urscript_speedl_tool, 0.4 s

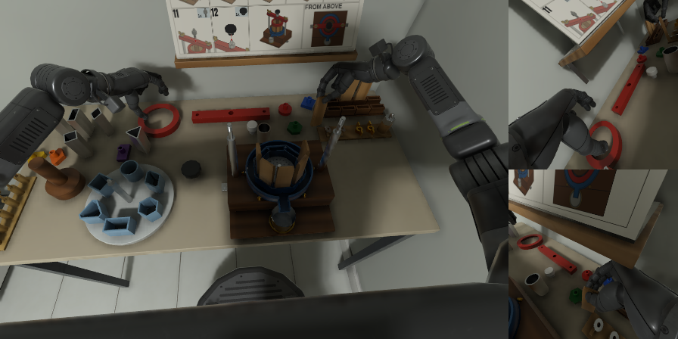R 202 489 534, -51 82 -25, -40 3 92, 4, tips 16 38 124, 24 57 125, 7 57 125, -10 43 56, -22 42 51. L -272 473 493, 13 97 22, -50 25 -83, 70, tips 15 -4 124, 23 -89 125, 6 -89 125, -10 -41 65, -22 -39 59. Base. Head -4 57. Camera 623, 0 86 51, 100 0 0

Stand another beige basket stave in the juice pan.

speedl(in_tool([0.144, -0.039, 0.091, 0.14, 0.00, -0.27]), a=5) # right
rq_move(255) # right
set_thumb([0.000, 0.000, 0.000]) # right
set_index([0.000, 0.000, 0.000]) # right
set_middle([0.000, 0.000, 0.000]) # right
set_ring([0.000, 0.000, 0.000]) # right
set_little([0.000, 0.000, 0.000]) # right
speedl(in_tool([0.000, 0.000, 0.000, 0.00, 0.00, 0.00]), a=5) # left
rq_move(70) # left
set_thumb([0.000, 0.000, 0.000]) # left
set_index([0.000, 0.000, 0.000]) # left
set_middle([0.000, 0.000, 0.000]) # left
set_ring([0.000, 0.000, 0.000]) # left
set_little([0.000, 0.000, 0.000]) # left
set_base([0.000, 0.000, 0.000])
set_head([0.00, 0.00])
